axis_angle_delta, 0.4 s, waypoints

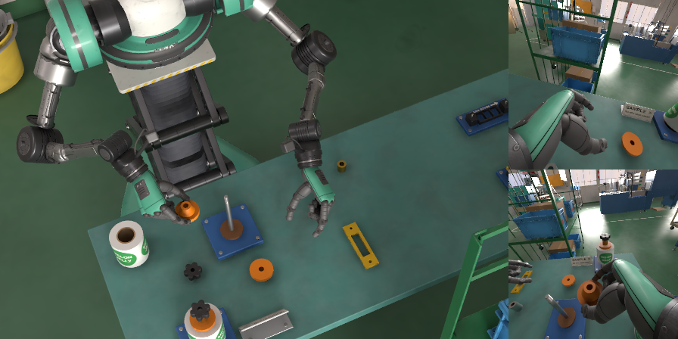R 545 -116 185, 21 63 -75, 95 -31 0, 32, tips 15 15 124, 15 78 125, 6 45 63, -10 43 56, -22 41 51. L 665 132 123, 34 -62 -70, -88 -47 0, 42, tips 15 -8 124, 15 -86 126, 6 -44 74, -10 -40 66, -22 -39 60. Base. Camera 1584 -263 1813, -54 17 -82, 39 92 -7

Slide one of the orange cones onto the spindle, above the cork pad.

right position: -1.7 3.4 2.6; rotation: 0.31 0.21 0.93 1.3; gripper: 1.7; thumb: 0.1 1.3 -0.2; index: 0.1 -1.4 -0.2; middle: 0.0 -0.1 0.0; ring: 0.0 0.0 0.0; little: 0.1 -0.1 0.0
left position: 0.0 0.0 0.0; gripper: 4.2; thumb: 0.0 0.0 0.0; index: 0.0 -0.1 0.0; middle: 0.0 0.0 0.0; ring: 0.0 0.0 0.0; little: 0.0 0.0 0.0
base: 0.0 0.0 0.0
